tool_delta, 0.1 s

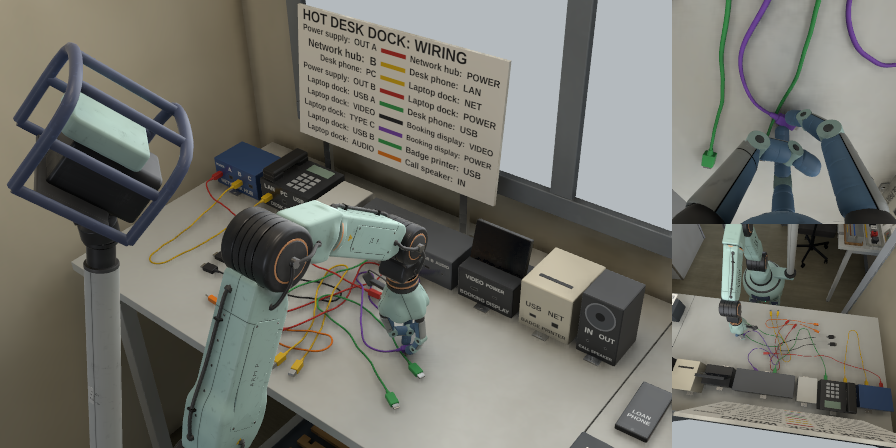R 56 1161 1220, 2 100 1, 97 -2 25, 19, tips 0 29 102, 12 4 148, -11 3 148. Base. Camera 1179, -4 58 81, 100 7 0

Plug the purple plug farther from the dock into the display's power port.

R500500495500500500497t500500499i479498490m521498489 B500500500
